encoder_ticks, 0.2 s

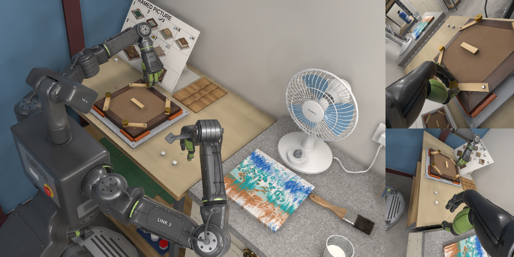R joints 101 77 -62 122 119 -84 -6, 332 -238 196, 0 0 -100, 49 87 0, 31, tips 15 24 124, 23 70 125, 6 70 125, -10 41 66, -21 39 59. L joints 91 24 -74 28 113 -104 -95, 590 243 61, 0 0 -100, 25 97 0, 12, tips 25 -33 123, 24 -64 126, 5 -56 123, -10 -42 57, -22 -41 52. Torso joints 273. Base. Camera -357 -825 1191, 55 46 -70, 70 -71 8
3196,2920,1344,3440,3407,1096,1977,31,15,24,124,23,70,125,6,70,125,-10,41,66,-21,39,59,3081,2326,1212,2362,3331,866,971,12,25,-33,123,24,-64,126,5,-56,123,-10,-42,57,-22,-41,52,273,0,0,2048

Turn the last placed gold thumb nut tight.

3197,2920,1345,3441,3408,1096,1977,31,15,24,124,24,70,125,6,70,126,-10,41,66,-22,39,59,3077,2349,1215,2410,3332,881,1010,0,20,-47,119,23,-54,123,5,-53,121,-10,-41,57,-22,-42,51,273,0,0,2048
